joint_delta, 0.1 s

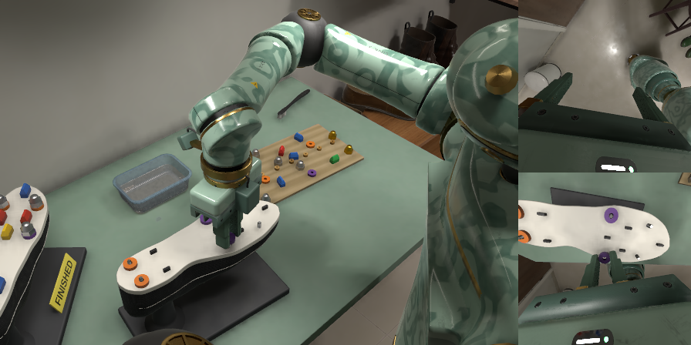R joints 110 23 -88 109 -117 112 68, 433 -53 192, 0 1 -100, -33 -94 -1, 20. L joints 126 13 70 109 24 116 14, 202 580 300, 0 0 -100, 0 -100 0, 110. Torso joints 259. Base. Camera 273 466 787, 16 -74 -66, -97 -23 2

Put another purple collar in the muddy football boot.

R494501497504495495504481 B500500500
